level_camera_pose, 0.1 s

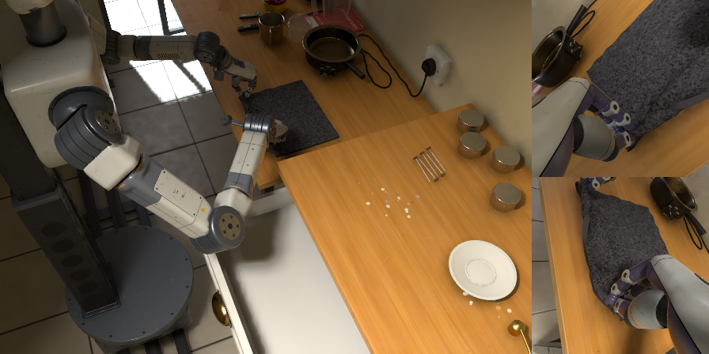R 2 1215 1034, 0 100 0, 34 0 94, 0, tips 16 52 121, 25 53 123, 3 55 124, -10 43 56, -22 42 51. L -68 1214 1257, 0 100 0, -98 0 -20, 0, tips 16 -35 125, 25 -48 125, 6 -47 124, -10 -43 56, -22 -42 51. Camera 2004, 0 80 60, 100 0 0
R500804509500600500534500594000t500500500i500500500m500500500r500500500l500500500 L483803564500600500402500480000t500500500i500500500m500500500r500500500l500500500

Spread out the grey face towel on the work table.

R497808507500600500531500595000t505530480i495486493m502483490r500499500 L480808563500600500402500479000t505457476i492520489m498517489l501501500
